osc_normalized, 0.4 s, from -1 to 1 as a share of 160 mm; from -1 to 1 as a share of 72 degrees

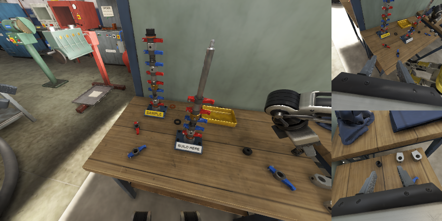R 327 -455 120, -14 -71 -69, -98 19 0, 58. L 337 373 304, 44 -63 -64, -82 -57 0, 56. Base. Head 0 42. Camera 124 0 447, 75 0 -66, 0 -100 0

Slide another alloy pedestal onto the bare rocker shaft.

[-0.337, -0.349, -0.328, -0.039, 0.008, -0.008, -0.06, 0.000, 0.000, 0.000, 0.000, 0.000, 0.000, -0.02, 0.000, 0.000, 0.000, 0.000, 0.000]
